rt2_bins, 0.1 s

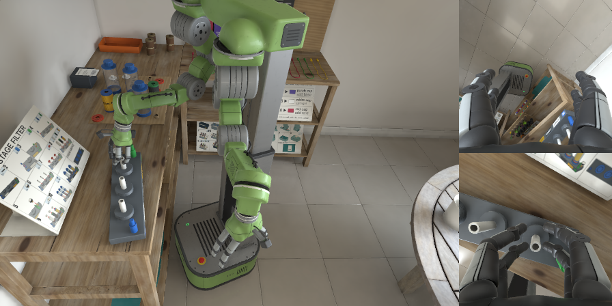R 438 -69 110, 29 5 -96, 16 -99 0, 25, tips 19 -20 147, 18 20 146, -18 20 147, -18 -20 147. L 180 511 221, 0 0 -100, 98 20 0, 126, tips 18 74 147, 18 -74 147, -18 -74 147, -18 74 147. Base. Camera 431 861 965, -35 -65 -68, -91 41 8

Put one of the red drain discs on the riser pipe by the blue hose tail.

0 128 128 133 128 128 128 205 128 128 128 128 128 128 128 128 128 128 128 128 128 128 128 128 128 128 0 128 128 128 128 128 128 128 128 128 128 128 128 128 128 128
